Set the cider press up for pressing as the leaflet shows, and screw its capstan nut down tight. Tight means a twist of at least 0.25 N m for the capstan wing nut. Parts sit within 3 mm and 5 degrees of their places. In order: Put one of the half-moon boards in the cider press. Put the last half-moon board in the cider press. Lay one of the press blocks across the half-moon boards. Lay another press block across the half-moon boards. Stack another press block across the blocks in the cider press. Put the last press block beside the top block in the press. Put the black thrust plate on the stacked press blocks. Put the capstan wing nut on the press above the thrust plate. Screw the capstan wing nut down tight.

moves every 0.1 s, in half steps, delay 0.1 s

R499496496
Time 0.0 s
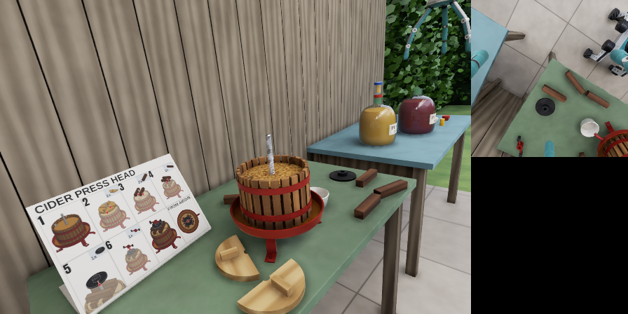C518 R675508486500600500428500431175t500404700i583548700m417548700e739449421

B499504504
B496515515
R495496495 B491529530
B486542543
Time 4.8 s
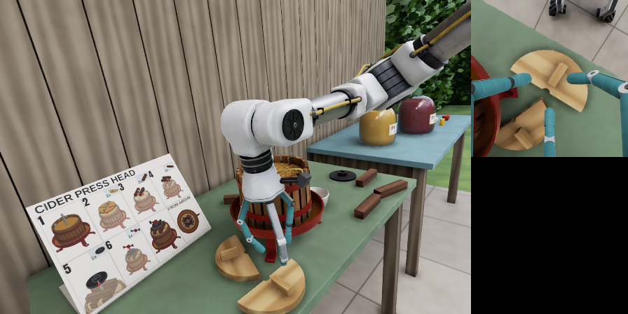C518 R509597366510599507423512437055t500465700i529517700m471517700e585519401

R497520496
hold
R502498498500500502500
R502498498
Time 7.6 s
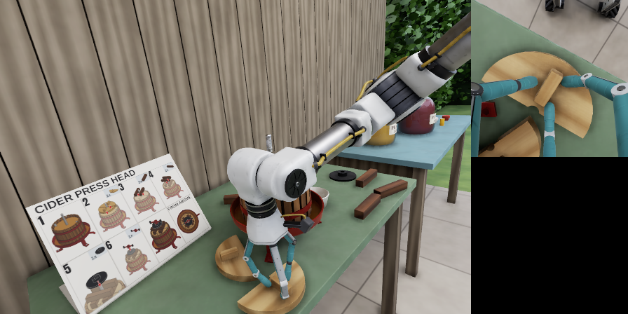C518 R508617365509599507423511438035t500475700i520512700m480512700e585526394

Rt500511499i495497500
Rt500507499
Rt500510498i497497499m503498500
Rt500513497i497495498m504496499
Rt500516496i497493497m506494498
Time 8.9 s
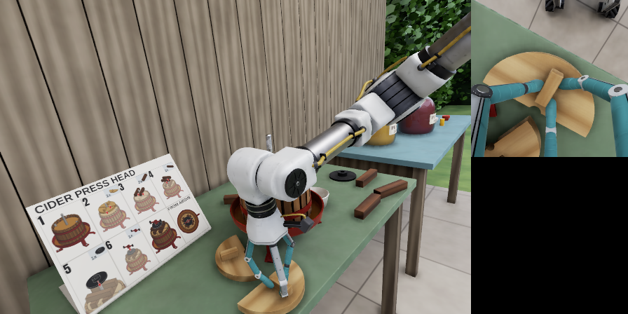C518 R508616364509599507423511438023t500485700i516510699m485511699e585526394

R502424486500504500500
R515396490500516500500
R529376491500528500500e516470538
R542362500500532500500e523464547
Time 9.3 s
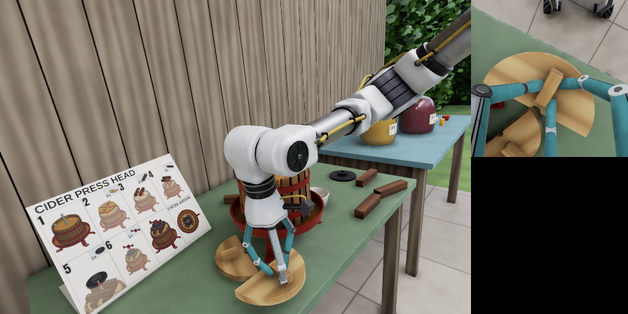C518 R510601362509599506418511444023t500485700i517510699m485511699e586523398

R549358513500530500500e524438563
R550358533500524500500e524408579
R548360549e526380587
R546366564e533378582
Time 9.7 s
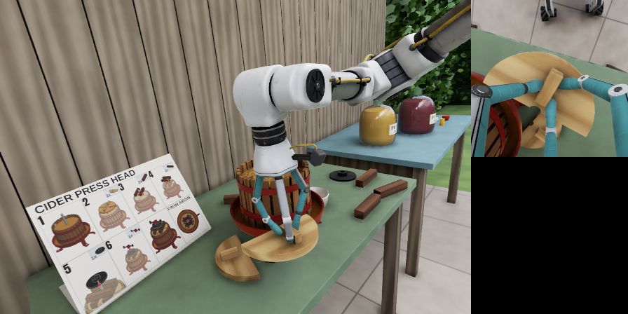C518 R518577367508600505411510456023t500485700i517510699m485511699e590510410

R544372576499500496500e542378574
R541386593499494496500e553388565
R537404610500488498500e567406554
R529434625500482498500e575432543
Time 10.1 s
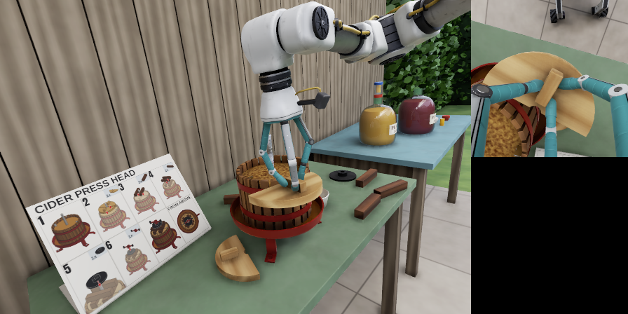C518 R524558382509599505412511454023t500485700i517510699m485511699e598490422

R523460636500476500500
R515488637500472500500
R510508628502472500500
R505522600502476500500
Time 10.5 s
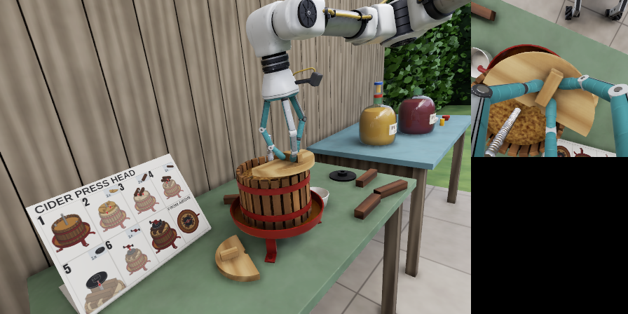C518 R527554406509599506420510441023t500485700i517510699m485511699e609484427

R502528566502482500500
R501520534
hold
hold
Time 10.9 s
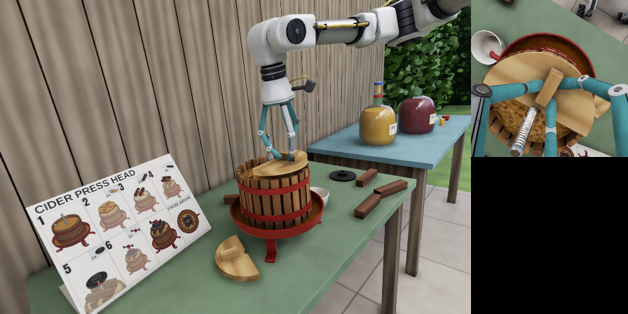C518 R527558415508599507425511435023t500485700i517510699m485511699e611485427

hold
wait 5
R497496496
R496498501502502502500
R492500503504502501500
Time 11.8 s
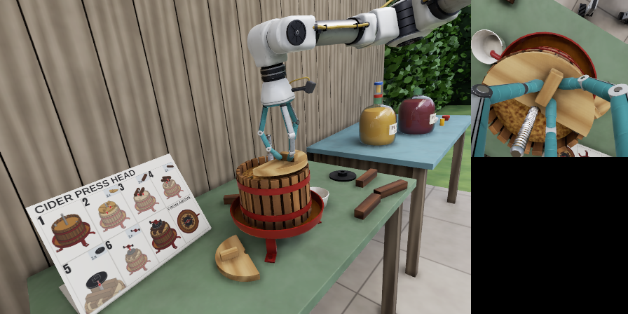C518 R526558415508599507424511435023t500485700i517510699m485511699e611485427

R493500505505502503500
R491500505505502503500
R494502503
R496506501
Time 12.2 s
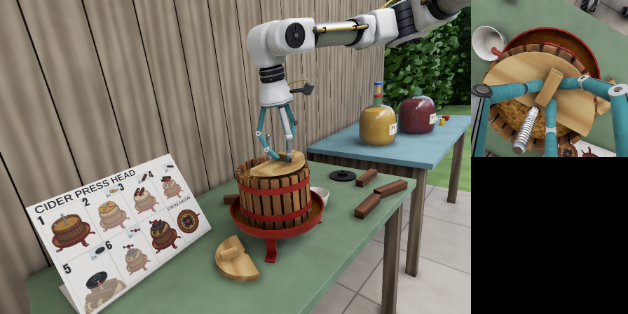C518 R525559416507599509423511437023t500485700i517510699m485511699e610486427

R500510498
R499510496
R501510496
R501510496
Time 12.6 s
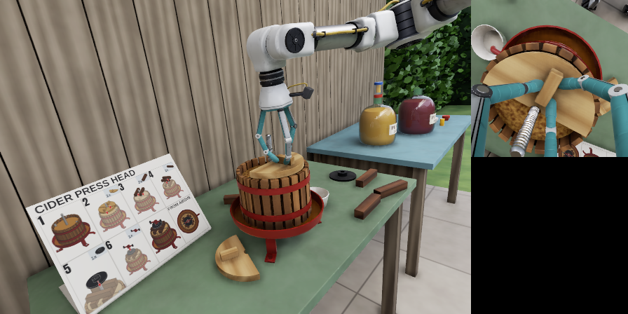C518 R525561417506599510423511437023t500485700i517510699m485511699e610487427

R501512496
R500512498
R500512498
R500510498
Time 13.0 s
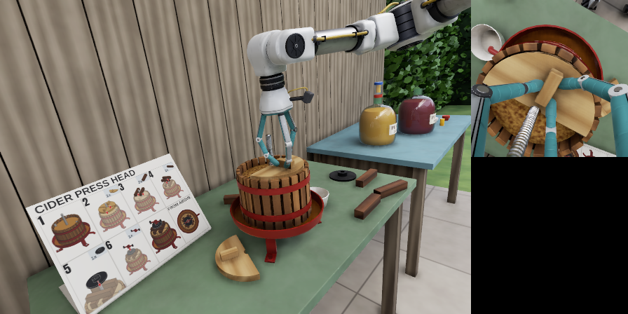C518 R525564417506599510423511437023t500485700i517510699m485511699e610487426

R501510496
R501510496
R502510498
R500508498
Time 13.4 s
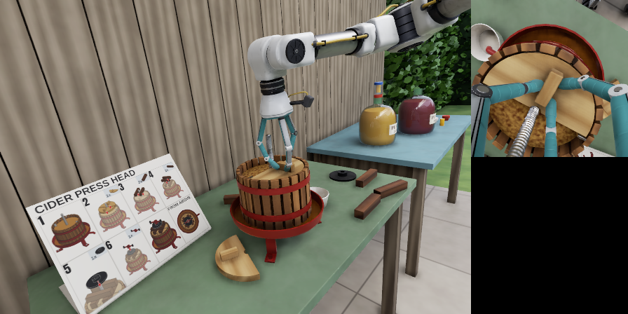C518 R525566417506599510423511437023t500485700i517510699m485511699e610488426

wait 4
Rt500502499i499499501m499498500
R502500498t500501500m500499500
Rt500501500i500500499m499500500
R502496498t500500499i501500499m499500500
R501480496t500499500i502500500m498500500
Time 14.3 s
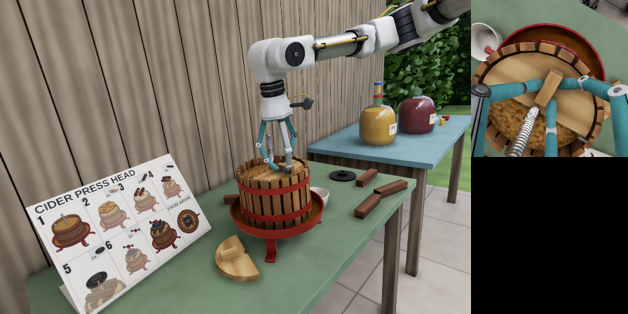C518 R524567417506599510423511437025t500483701i516511699m484512700e610489426

R501460496t500498500i503501500m498501500
R499440494t500496500i505502500m496502500
R492434489500496500500t500489499i509505500m491503500e493472505
R474450474500486498500t500485499i513507501m487505500
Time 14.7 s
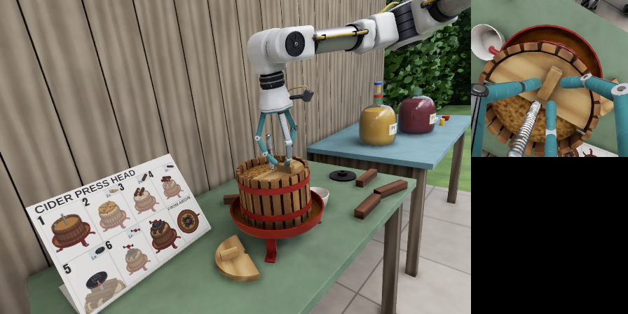C518 R524561417506599510423511437033t500479700i521513699m481514700e610487426

R448474453499472496500m491503500
R419498432499454494500i504502500
R394510417497438492500i499499500
R378522416499426492500
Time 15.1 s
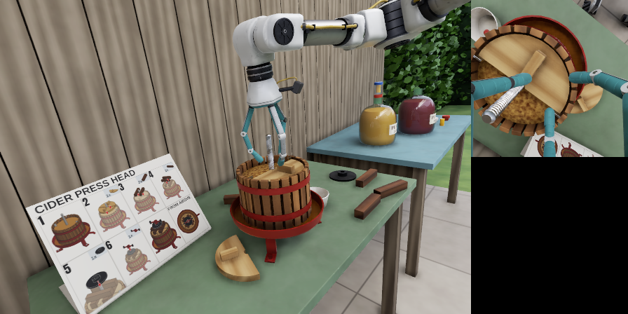C518 R513558407507599510441512420057t500465699i531518699m470517700e596486423

R373534425498418490500
R380558442501416492500e381514435
R395584460503418491500e399520435
R416612479503422491500e421532437
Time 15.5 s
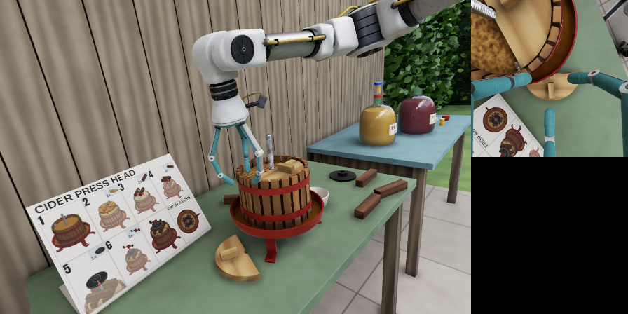C518 R494565396508599512479514403056t500465699i530517700m470517700e579488414

R432632492503428493500e436544437
R450638504503438495500
R465634507504450497500
R479610507504466499500
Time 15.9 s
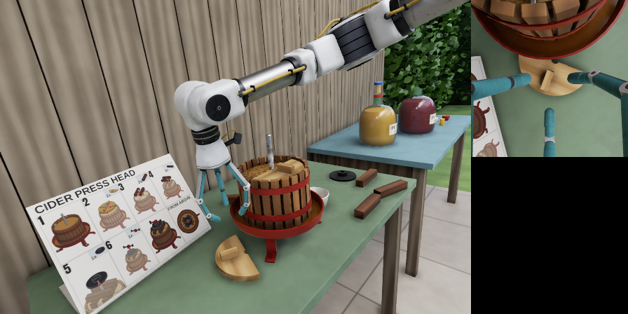C518 R482589395507598517523515404056t500465699i530517700m470517700e565496400

R490584504504480499500
R496548501
R500522500
hold
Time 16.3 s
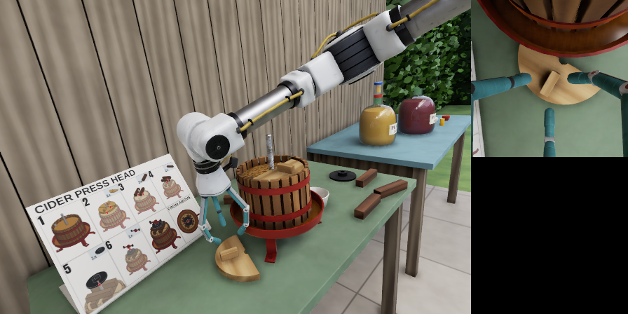C518 R480600396506598519532516407056t500465699i530517700m470517700e563501396

R502500498500500502500
R502498498
hold
R502508498
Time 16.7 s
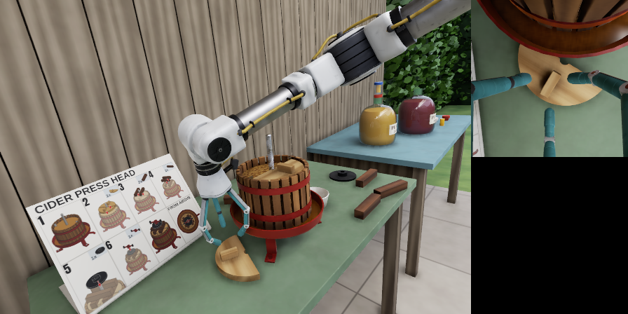C518 R480601396505598519532517407056t500465699i530517700m470517700e564502396

R501526496
R501548496
R500564498
R500568498
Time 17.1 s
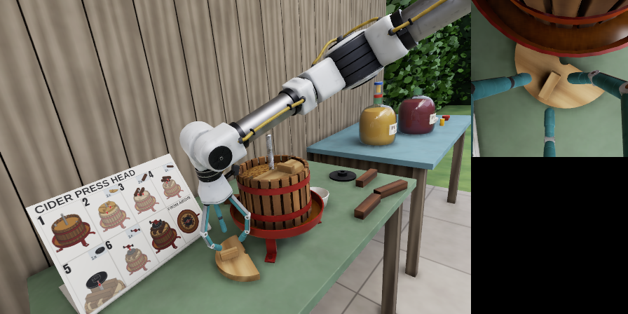C518 R480606396505598519532516407056t500465699i530517700m470517700e563504394

R500560498
R502540498
R502520498
hold
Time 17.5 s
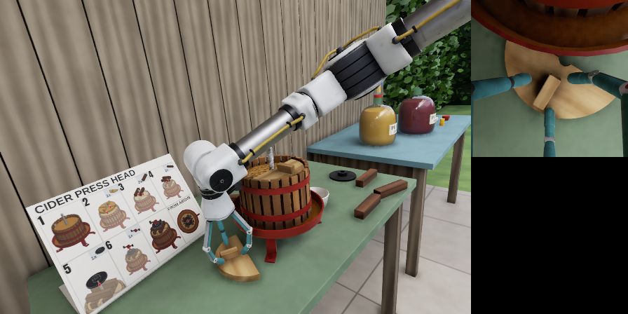C518 R480616396505598519532516407056t500465699i530517700m470517700e562509388

hold
hold
Rt500512500i489494500m511494500
Rt500510501
Rt500510501i489494500m511494500
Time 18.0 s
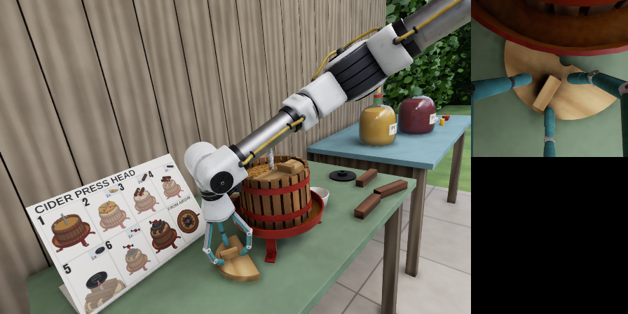C518 R480617396505598519532517407043t500473700i524514700m476514700e561509388

Rt500511500i494496500m509494499
Rt500511499i496497500m510493499
Rm510492498
Rt500511498i497498499
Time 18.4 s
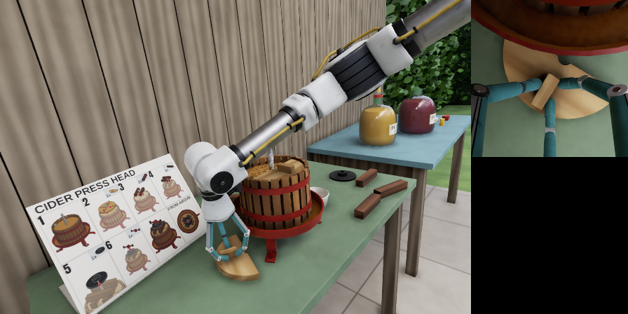C518 R480617396505598519532517407023t500482701i517510700m487510700e561509388

Rt500515497i496496499m504492498
Rt500517495i496495498m500492497
Rt500518494i496494498m497491497
Ri496492498m494489497
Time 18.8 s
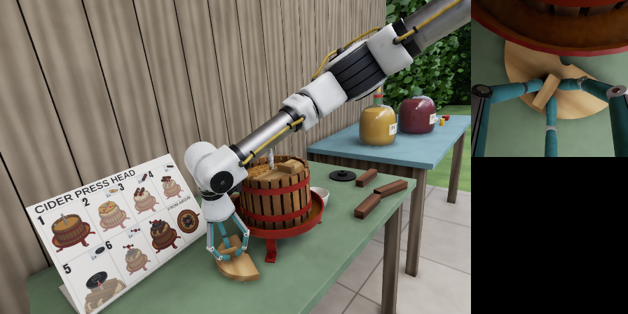C518 R480617396505598519532517407021t500484701i515511700m487511699e562509388

Rt500518494i497489498m493488498
hold
hold
R491490493
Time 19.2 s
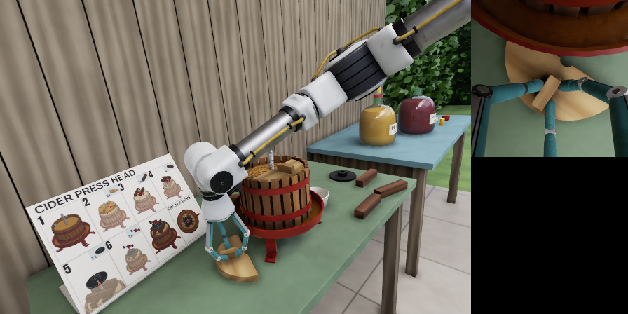C518 R480617396505598519532516407022t500485701i514511699m484510698e561509388

R480482489
R465470485
R459460486
R466436489500498502500e475466498
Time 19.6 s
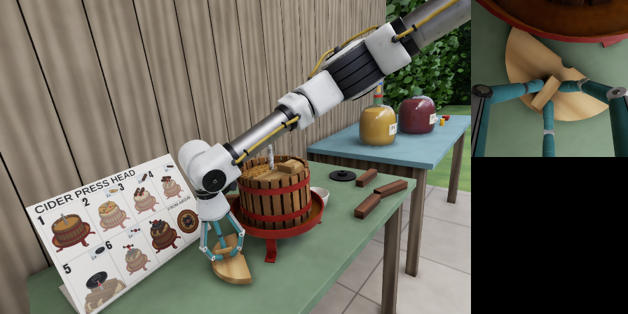C518 R475613394505598519532516407023t500485700i513512700m482509698e558508384

R477412497500496502500
R481384511500490500500
R481364523500488500500
R483354533
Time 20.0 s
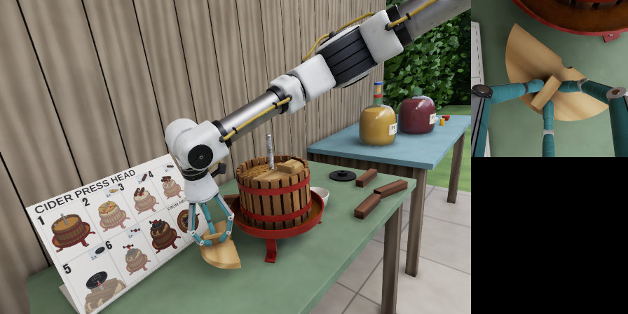C518 R471599395503598519535517408023t500485700i513512700m482509698e557502388

R490350542500498500500
R502352550500510498500e506426538
R515356556500522498500e510430537
R531366568500536498500e518432540
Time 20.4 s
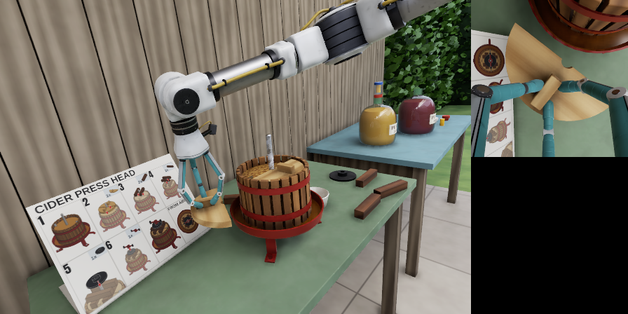C518 R469575403504598519534517408023t500485700i513512700m482509698e558490396

R544378576500548500500
R562404590500560500500
R578434599500572500500
R596466600498584498500
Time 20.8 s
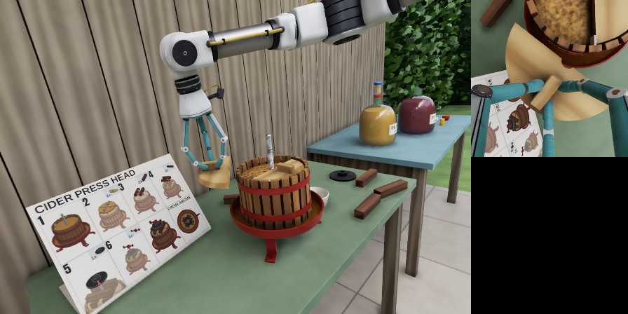C518 R479555419510598516501516401023t500485700i513512700m481509698e565479406

R610488594498592498500
R615504579500596500500e577508551
R613512561500592500500e580510548
R593518540500576500500e564514537
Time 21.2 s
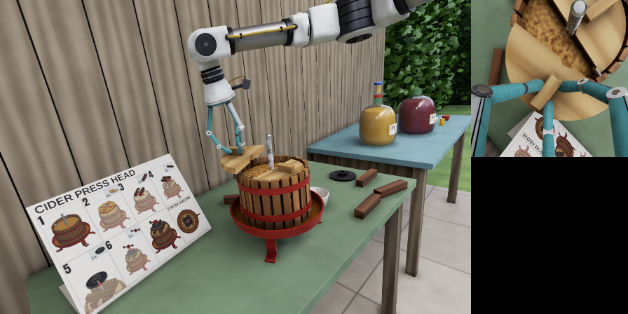C518 R495554433516598509455515412023t500485700i513512700m481509698e574479413

R566522524500554498500e548512521
R538516508500530498500
hold
hold
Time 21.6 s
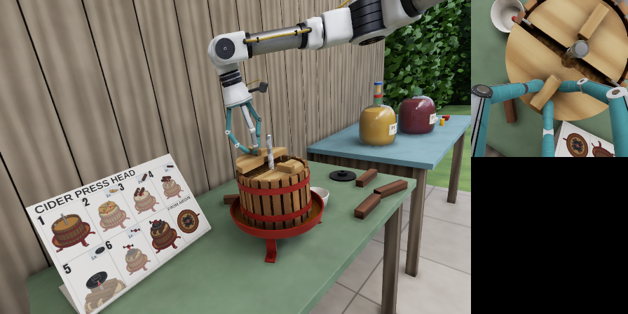C518 R506558438518598503430515430023t500485700i513512700m481509698e584481419

R501496496
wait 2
R503498493
R507498491498496502500
R508500489496492503500
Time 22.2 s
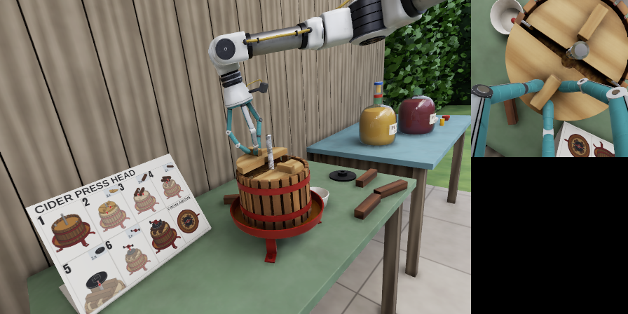C518 R506558437518598503430515430023t500485700i513512700m481509698e584481419

R510500486497490505500
R510500486497490505500
R508504489
R505506493
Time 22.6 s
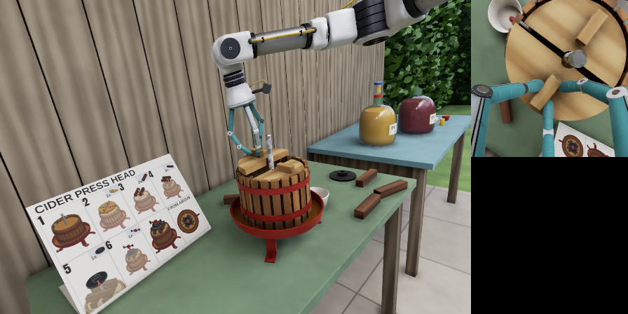C518 R508559436516599502434513426023t500485700i513512700m481509698e587482420

R501510496
R499510496
R501510496
R501510496
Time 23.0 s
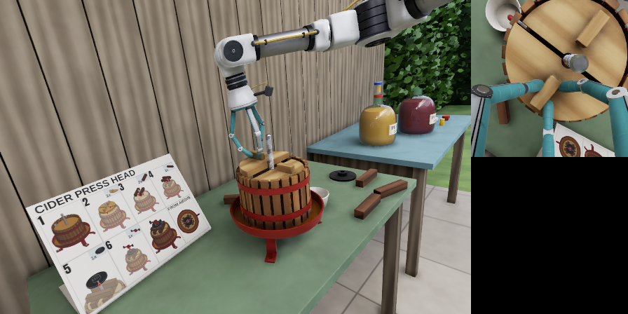C518 R508561435515599502434512425023t500485700i513512700m481509698e588483420

R501510496
R501512496
R501510496
R501510496
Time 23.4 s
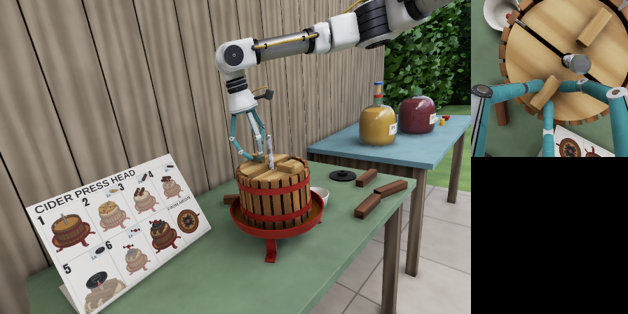C518 R508563435516599502434512425023t500485700i513512700m481509698e588484420

R502510498
R502510498
R502508498
hold
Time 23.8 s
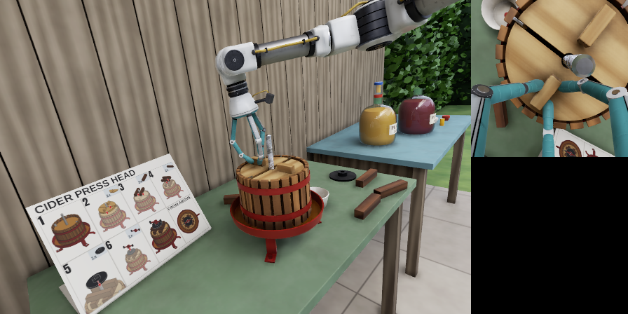C518 R508566435515599502434512425023t500485700i513512700m481509698e588485420

Rt500503499i503495500m504500502
Rt500504498i505492500m508501502
Rt500507497i507489500m509501502
Rt500510495i506488499m509498500
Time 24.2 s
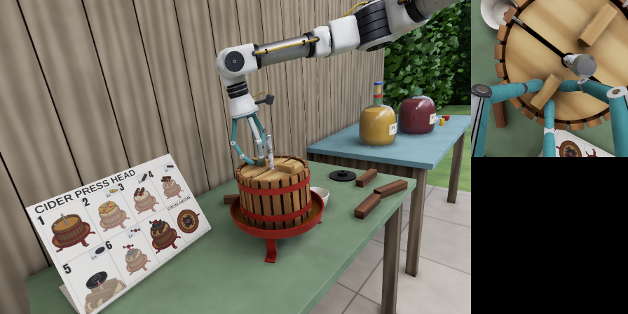C518 R508567435515599502434512425022t500483700i515512700m486511701e588485420

R503500495t500510497i502495500m504498500
R503500495500498500500t500504499i501497500m499499500
Rt500499501i500500501m496500500
R501498496i502501500m495501499
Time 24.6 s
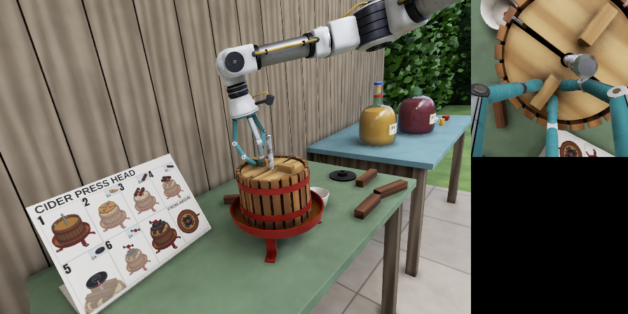C518 R508567435515599502434512425021t500483700i514512699m490511701e588485420

Rt500498500i503501500m495501499
Rt500498500i503501500m496502500
Rt500495500i505502500m494503500
Rt500491500i509503500m491504500
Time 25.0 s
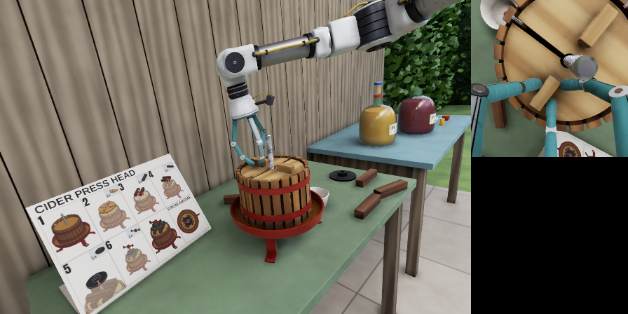C518 R508567435516599502435512425028t500480700i517514700m484512700e588486420

Rt500487499i513505500m488505499
Rt500485499i515506500m486506499
Rt500487500i512505500m488505500
Rt500493500i506502500
